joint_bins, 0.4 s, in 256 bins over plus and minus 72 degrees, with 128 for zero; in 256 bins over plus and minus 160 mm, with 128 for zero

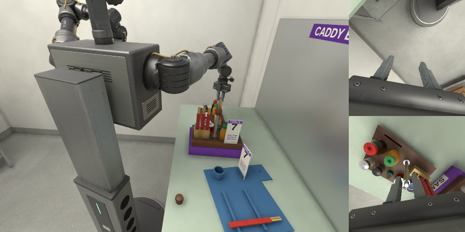R joints 94 15 -134 38 -63 35 -36, 685 -342 1002, -1 0 -100, -39 -92 0, 24. L joints 132 37 -111 130 -72 28 -119, 409 238 1221, 0 0 -100, -86 51 0, 60. Torso joints 854. Base. Camera -428 -483 1507, 78 35 -51, 41 -91 0

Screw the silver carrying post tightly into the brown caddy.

129 128 126 130 129 129 43 55 129 128 128 128 128 129 128 139 125 128 128 128
